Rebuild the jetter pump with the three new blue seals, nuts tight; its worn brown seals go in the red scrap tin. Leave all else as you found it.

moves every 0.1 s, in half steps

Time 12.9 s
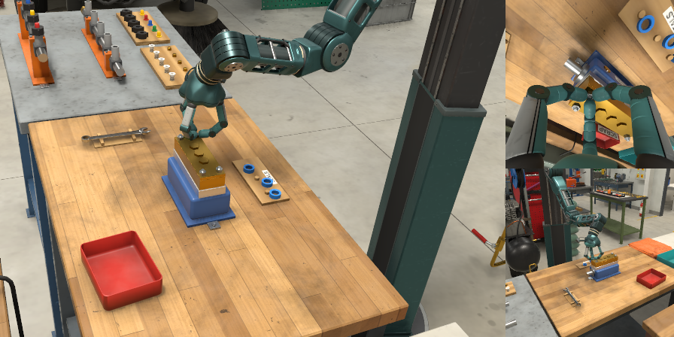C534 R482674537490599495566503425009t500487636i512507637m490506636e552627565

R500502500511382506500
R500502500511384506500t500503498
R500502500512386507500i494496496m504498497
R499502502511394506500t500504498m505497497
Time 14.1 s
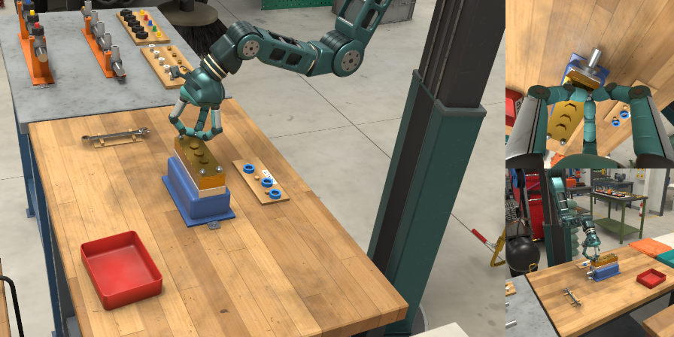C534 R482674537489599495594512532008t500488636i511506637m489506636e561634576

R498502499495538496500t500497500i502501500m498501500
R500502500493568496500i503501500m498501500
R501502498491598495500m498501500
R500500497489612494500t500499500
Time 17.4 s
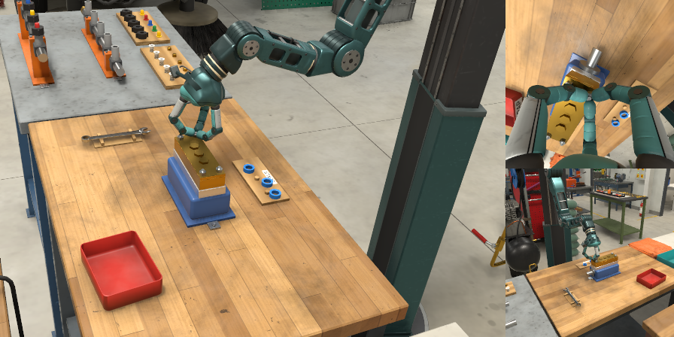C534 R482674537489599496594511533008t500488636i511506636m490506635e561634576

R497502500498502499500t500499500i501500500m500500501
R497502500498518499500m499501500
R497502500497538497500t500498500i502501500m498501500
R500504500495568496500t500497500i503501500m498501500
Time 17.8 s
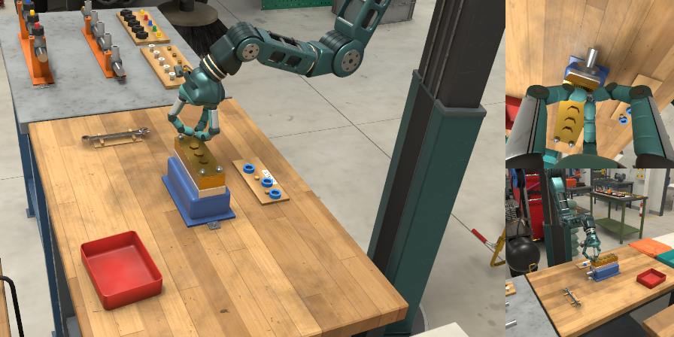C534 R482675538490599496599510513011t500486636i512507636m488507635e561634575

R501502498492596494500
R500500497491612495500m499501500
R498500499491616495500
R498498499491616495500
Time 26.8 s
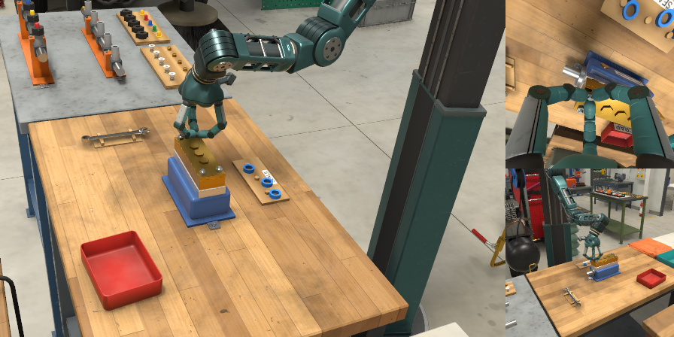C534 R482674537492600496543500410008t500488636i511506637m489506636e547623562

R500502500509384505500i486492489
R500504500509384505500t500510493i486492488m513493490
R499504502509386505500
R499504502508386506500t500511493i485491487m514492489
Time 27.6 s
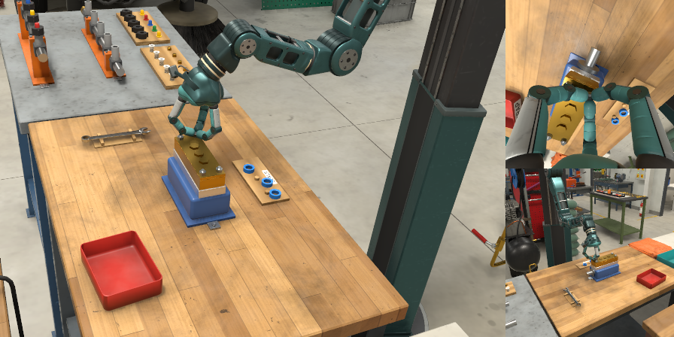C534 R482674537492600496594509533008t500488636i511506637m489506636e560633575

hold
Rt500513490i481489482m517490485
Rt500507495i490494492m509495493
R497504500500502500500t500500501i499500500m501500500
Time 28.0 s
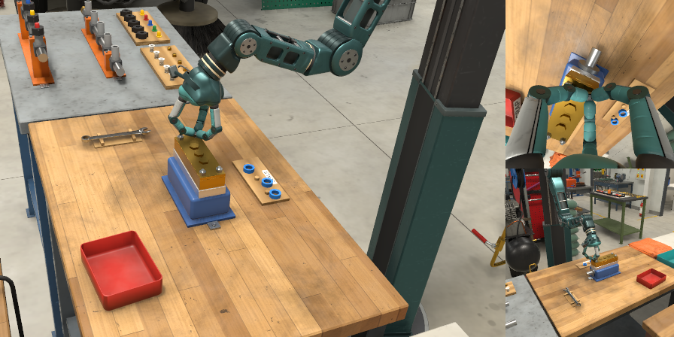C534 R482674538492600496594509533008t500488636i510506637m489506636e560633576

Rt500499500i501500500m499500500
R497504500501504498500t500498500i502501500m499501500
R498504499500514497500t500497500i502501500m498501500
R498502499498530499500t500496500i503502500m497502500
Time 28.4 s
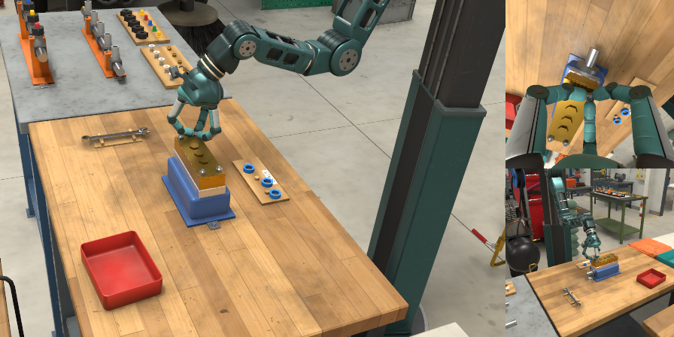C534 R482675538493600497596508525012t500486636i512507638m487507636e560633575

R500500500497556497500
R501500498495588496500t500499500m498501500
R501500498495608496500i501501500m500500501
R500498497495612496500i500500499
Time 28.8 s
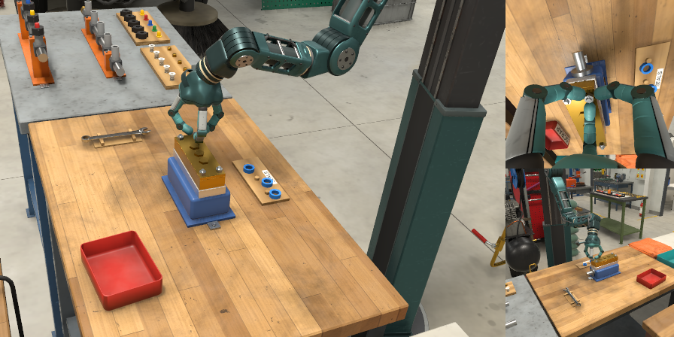C534 R482675538494600498591505459017t500484636i515508637m485508636e556631569

R497498497495614496500
R497500497494614495500
R498500499493614496500
R499498502493614496500
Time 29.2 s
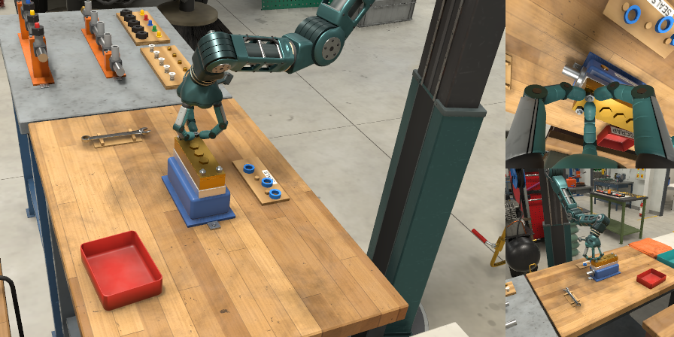C534 R482675537495600497528499404016t500484636i514508637m486508637e546621560

R499498502495588496500
R499498502498542499500
hold
hold
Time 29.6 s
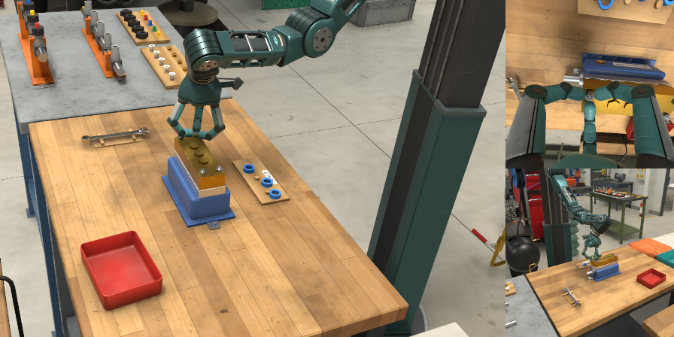C534 R482674537495600498499498400015t500484636i514508637m487508636e540616558

hold
Rt500505500i496497500m504498501
R500504500500498500500
Rt500505500i495497500m504498500
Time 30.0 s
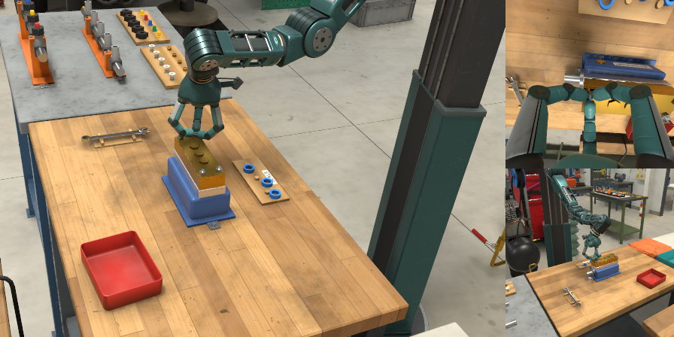C534 R482674538494600498500498400010t500487637i512507637m489506637e540616558

R500504500501494498500t500499500i500500499m505497500
R500504500501478498500t500503497i494497496m505497496
R500504500503456500500
R500506500503426500500
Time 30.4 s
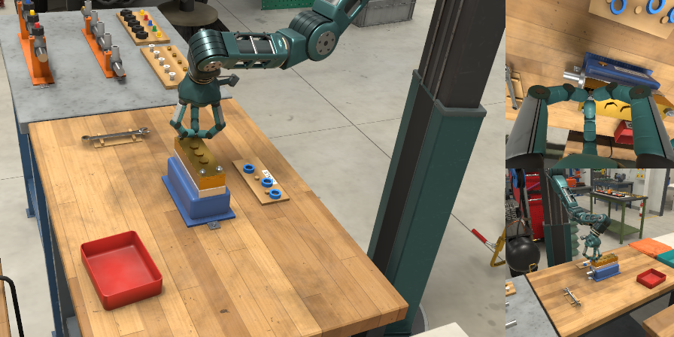C534 R482674537495600498523499403009t500488636i512507637m490506637e542618559

R500504500504398501500i493496496
R502504501505386504500t500504498i493496495m505497496
R502504501505384504500i492495495m506497496
R500504500506382502500t500505498i492495494m507496495
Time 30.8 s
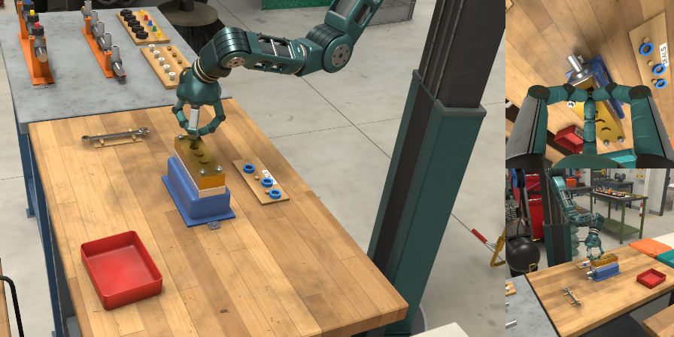C534 R482674537497600497587502452009t500488636i512507637m490506636e552627566

R500504503506382505500
R500504503505384504500t500506497i491494493m508495494
R499504502505392504500i490494493m509495494
R499504502502432504500t500507496i490494492m510494493
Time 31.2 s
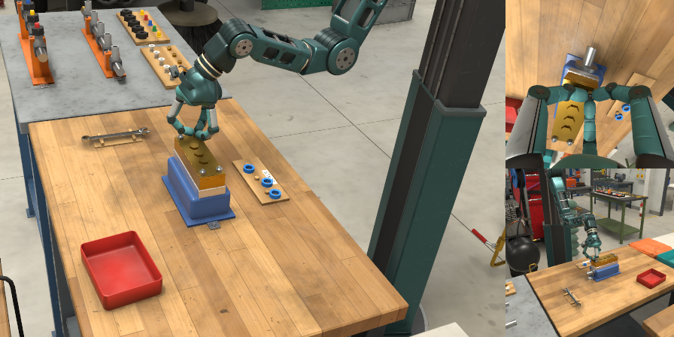C534 R482674537496600498596504528008t500488636i511507637m489506636e557632574

R499504502500474503500i489493491m511494492
hold
Rt500508495i488493490m512493491
Rt500506496i490494492m509495493
Rt500502499i496498498m503498498
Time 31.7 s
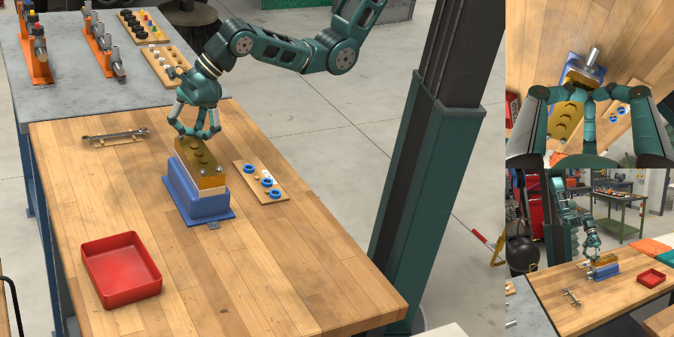C534 R482674537496600498594505533008t500488636i511507637m489506636e558632575

R499504502500504500500t500499500i501500500m499500500
R499504502500520500500t500498500i501501500m499501500
R499504502498542499500t500497500i502501500m498501500
R499504502496574499500t500497500i503502500m498501500
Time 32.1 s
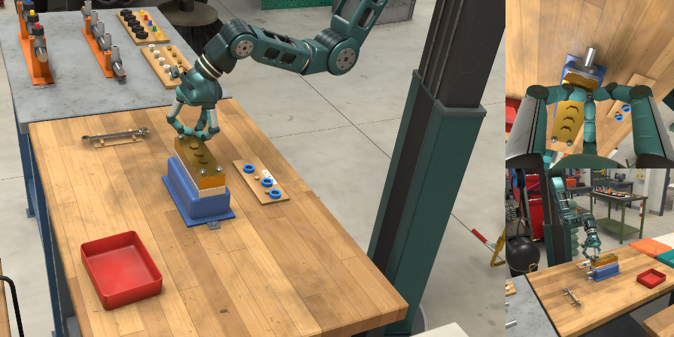C534 R482674538496600498598504517011t500486636i512507637m488507636e558632574

R498502499496600499500i502501500m498501500
R498500499496612499500
R498498499496614499500
R497498497494614498500
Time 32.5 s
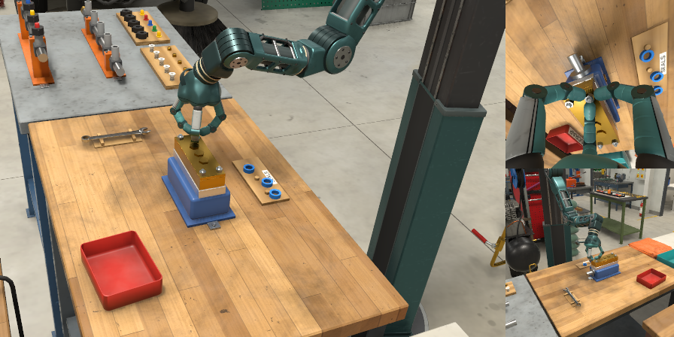C534 R482675538496600497581502441016t500484636i514508637m486508636e553628566

R497498497494614498500
R498500499495614496500t500500501
R500500500497606497500
R500498500498568499500
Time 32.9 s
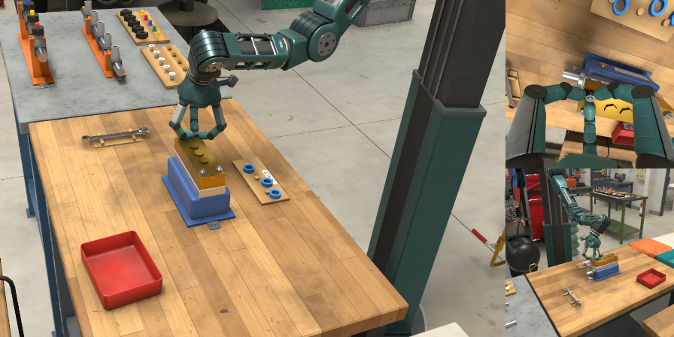C534 R482675537495600497510498401015t500484636i514508637m486508636e541617558

hold
R499502504
Rm499501501
Rt500503500i497498500m501499501
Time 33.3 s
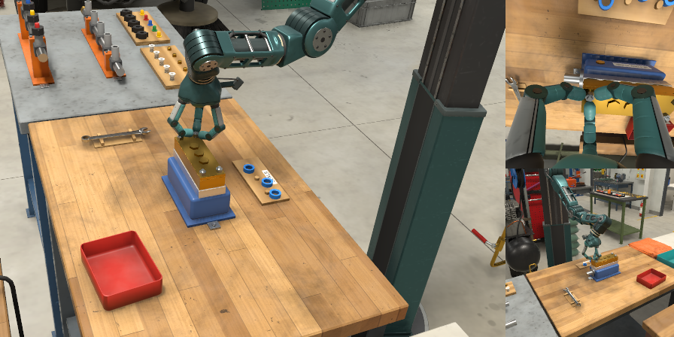C534 R482674538495600498500498400015t500484637i514508637m487508636e540616558

Rt500505500i495497500m503498501
Rt500505500
R499502502500498500500t500500499i500500499m504498500
R499502502500492500500t500499500m502499500
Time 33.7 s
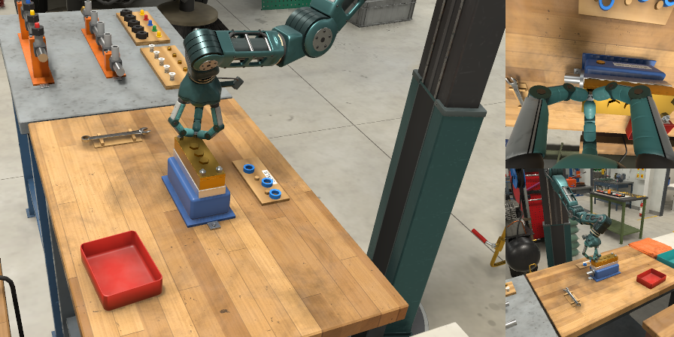C534 R482674538495600498500498400010t500487637i512507638m489507637e540616558

R499504502501478498500t500504497i493496495m504497496
R500504500503458500500i493496496
R500504500503426500500
R500502500504398501500i492496496m505497497
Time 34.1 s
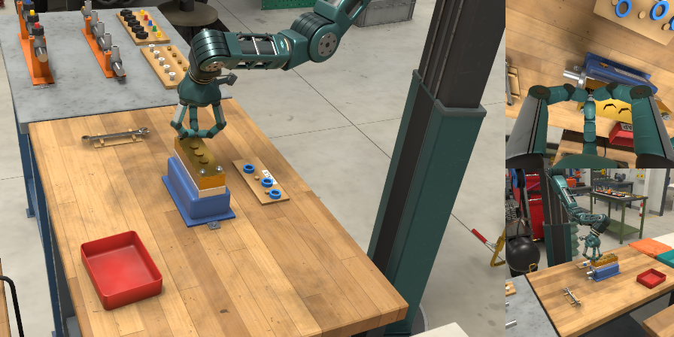C534 R482674538496600497532499405009t500488636i513507637m489506636e544620560

R502502501505386504500t500504498i492495495
R502502501505384504500i491495495m506496496
R502504501505384504500t500505497i491495494m507496495
R502504501505384504500i490495494m508495494
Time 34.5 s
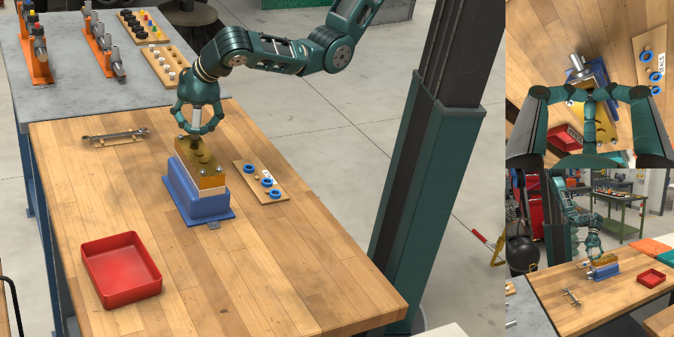C534 R482674537496600497592502462009t500488636i512507637m489506636e554629568

R500504503505384504500
R500504503505392504500t500507496i489494492m509495493
R499504502503432505500i489494492m510494493
Rt500508495i488494491m511494492
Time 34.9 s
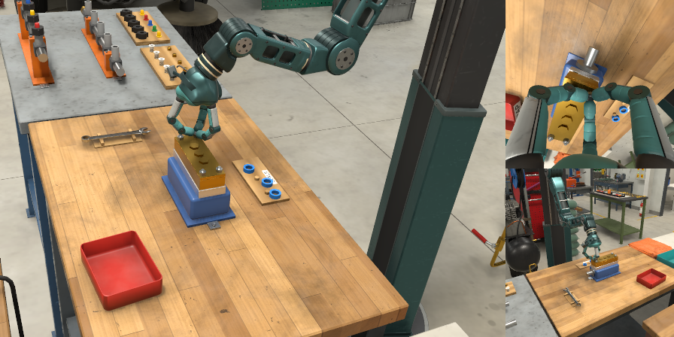C534 R482674537496600498595505531008t500488636i511506637m489507636e558632574

hold
R499504502500498500500i487493490m512493491
Rt500509494i486493489
Ri486493489m513492490
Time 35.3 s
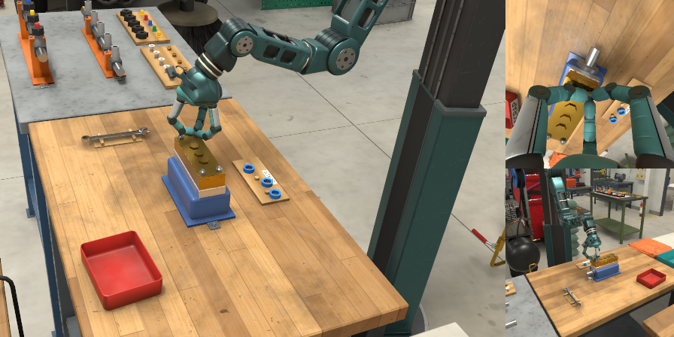C534 R482674537495600498594505534008t500488636i511506637m489507636e558632575

Rt500507495i489494491m510494492
R499504502500502500500t500503499i496498498m504498498
R499504502500506500500t500499500i501500500m499500500
R499504502498520499500t500498500i501501500
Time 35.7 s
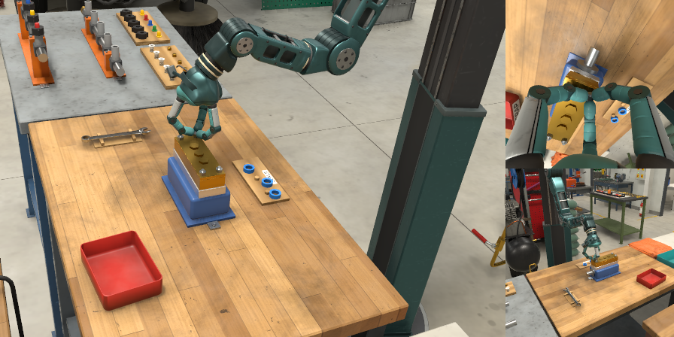C534 R482674538495600498595505530009t500488636i511507637m488507636e558632575

R499504502498540499500t500497500i502501500m498501500
R500504500497572497500t500497500i503502500m498501500
R500500500495600496500m498501500
R498498499496612499500
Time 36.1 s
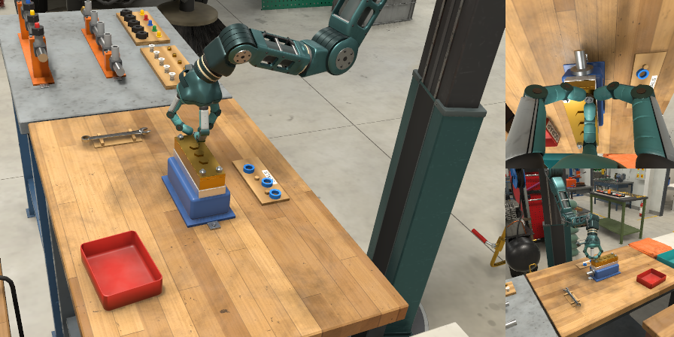C534 R482674538496600497596503471016t500485636i514508637m486508636e556631571

R497498497496614499500
R498500499496614499500
R498500499494614498500
R498500499494612498500
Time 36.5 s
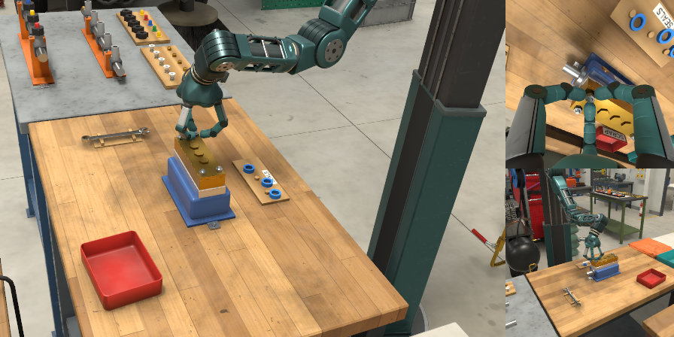C534 R482675538495600497540499408016t500484636i515508637m486508636e547623562

R497498500497606497500
R500498500498566499500t500499501
Rm500500501
R500502503500504497500
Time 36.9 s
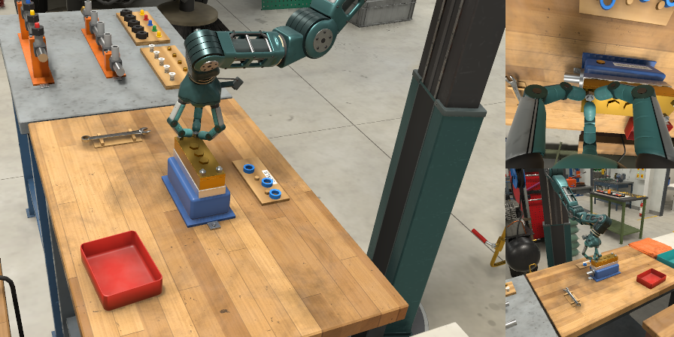C534 R482674537494600498501498400016t500484637i515508637m486508636e540616558

R500502503500500497500
R499502502m500500501
Rt500503500i497498500m502499501
Rt500505500i495497500m504498501
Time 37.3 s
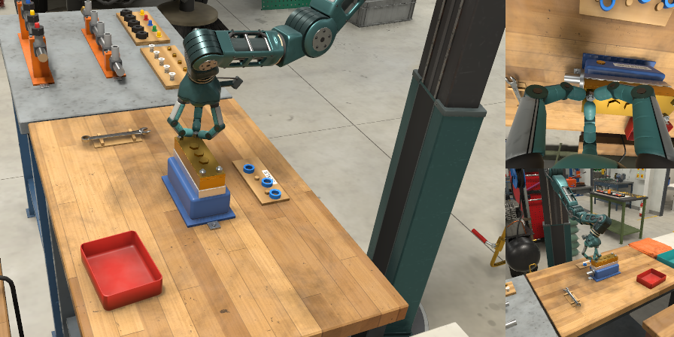C534 R482674538495600498501498400013t500485637i513508637m487507636e540616558

R498502499500498500500t500505499m504498500
R500502500500496500500t500505500i500500499m504497500
R500502500500492500500t500504497i493496495m506497496
R498504499500478500500
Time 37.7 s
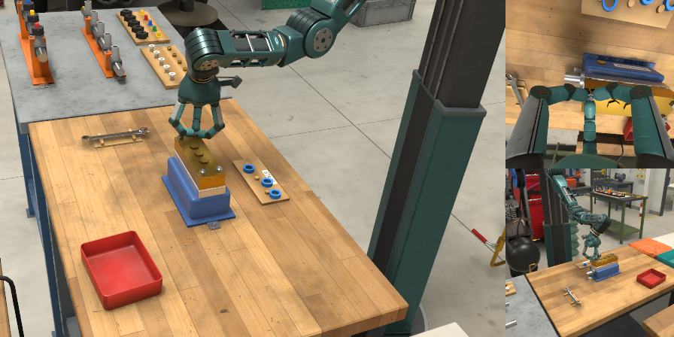C534 R482674538495600498506498400009t500488637i513507637m489506637e540616558

R500504497502458501500t500502497i493496496m505497496
R501502498503428503500
R500502500504400501500t500503498m505497496
R500504500506388502500t500504498i492495495m506497495
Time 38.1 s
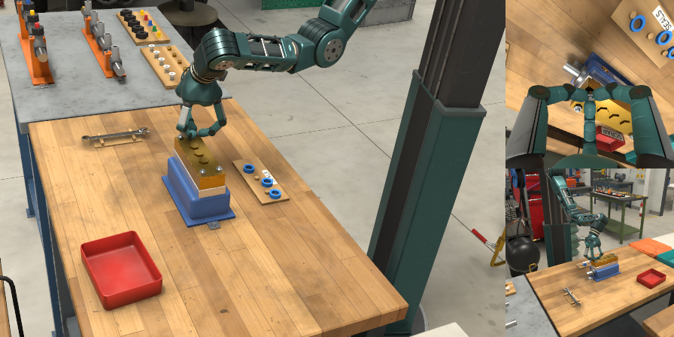C534 R482674538496600497560500420009t500488636i512507637m489506637e547623562

R500504500505386504500t500504497i491495494m507496494
R500502500505384504500
R502502501505384504500t500505497i490494494m509495494
R500504503505386504500
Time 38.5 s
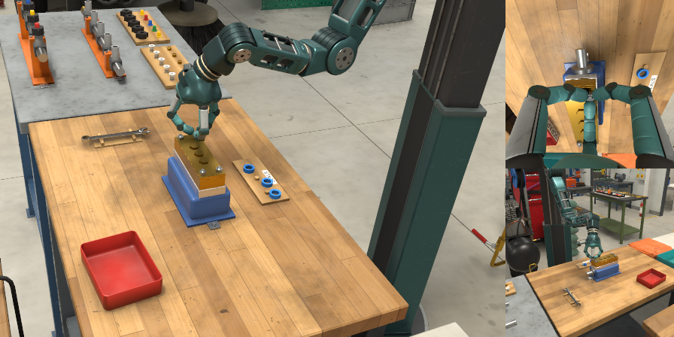C534 R482674537497600498600503493009t500488636i512507637m489506636e556630570

R499502502505392504500t500506496i489494492m510495493
R499502502503432505500t500507496m511494492
R499502502499474504500t500507495i488493491m511494491
Rt500508495i487493490m512493491
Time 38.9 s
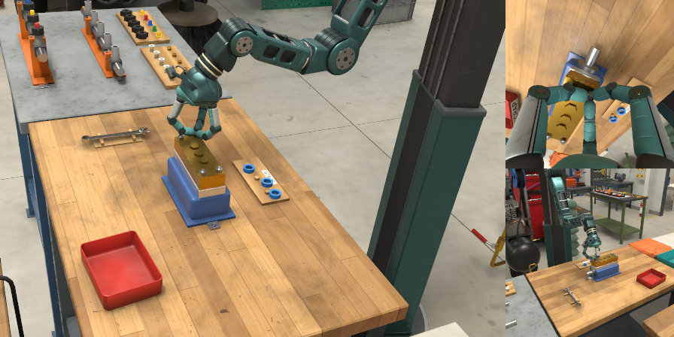C534 R482674537496600498594505533009t500488636i512507637m489506636e558632575

hold
Rt500507496i490494493m510494493
R499504502500502500500t500502499i496498498m504498498
R499504502500506500500t500499500i501500500m499500500
R499504502500520500500t500498500i501501500m499501500
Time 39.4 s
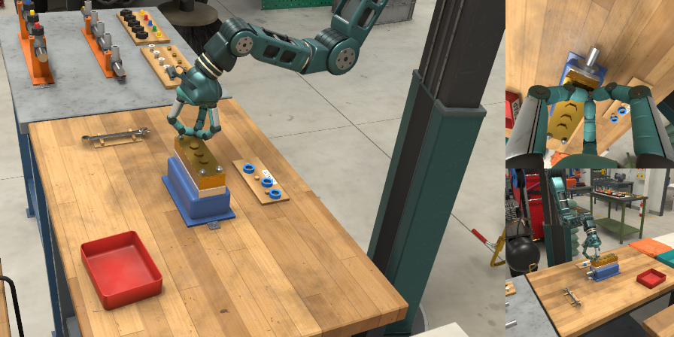C534 R482674537495600497595505531009t500488636i512507637m489507636e558632575

R499504502498540499500t500497500i502501500m498501500
R500502500497572497500t500497500i503501500m498501500
R500500500497600497500
R498498499496610499500m499501500
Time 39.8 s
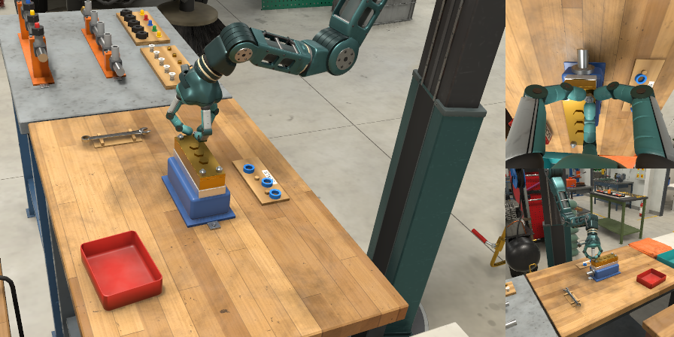C534 R482675538497600498598503481015t500484636i514508637m486508637e556631570

R497498497496614499500
R497498497494614498500
R498498499494614498500
R498500499495612496500
